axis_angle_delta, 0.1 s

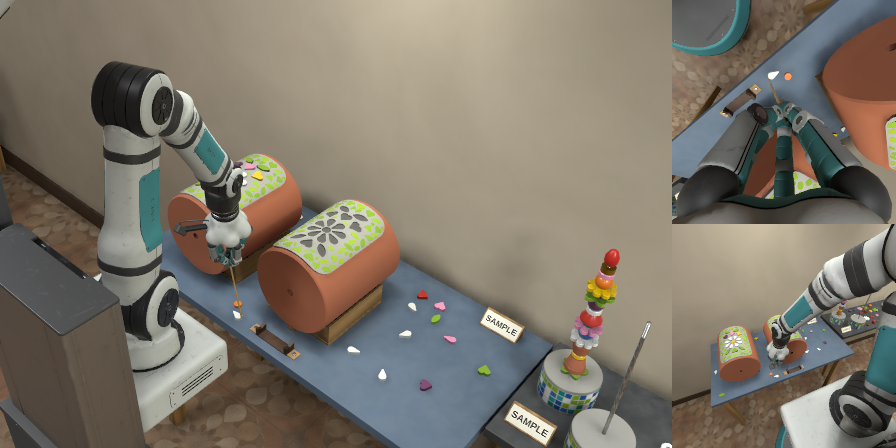R 405 148 189, 14 10 -99, 99 -1 14, 0, tips 0 -9 148, 8 -5 151, 6 3 149, -2 4 149, -6 -3 146. Base. Camera -465 -842 1298, 62 49 -61, 65 -76 4

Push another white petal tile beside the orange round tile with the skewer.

position: 0.0 0.1 0.0; rotation: 0.93 0.35 0.07 0.1; gripper: 1.3; thumb: 0.2 1.6 -1.0; index: -1.7 0.9 -1.0; middle: -1.5 -1.8 -1.5; ring: 0.6 -2.0 -1.0; little: 1.4 0.6 -1.0
